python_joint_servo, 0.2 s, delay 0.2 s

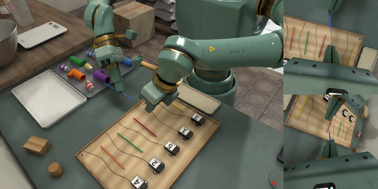R joints 109 20 -87 75 -100 66 -94, 666 13 103, 28 56 -78, 69 45 57, 3. L joints 113 30 -95 75 131 -85 160, 645 115 65, 11 -35 -93, -99 -4 -10, 2. Torso joints 193. Camera 919 392 506, -47 -53 -70, -69 72 -8
right.servo_j([1.896, 0.349, -1.511, 1.303, -1.748, 1.160, -1.639])
right.gripper.move(0.003)
left.servo_j([1.965, 0.521, -1.650, 1.316, 2.285, -1.480, 2.786])
left.gripper.move(0.002)
torso.move(0.193)

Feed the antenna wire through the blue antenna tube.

right.servo_j([1.894, 0.342, -1.514, 1.312, -1.757, 1.153, -1.618])
right.gripper.move(0.000)
left.servo_j([1.965, 0.522, -1.650, 1.317, 2.285, -1.479, 2.786])
left.gripper.move(0.006)
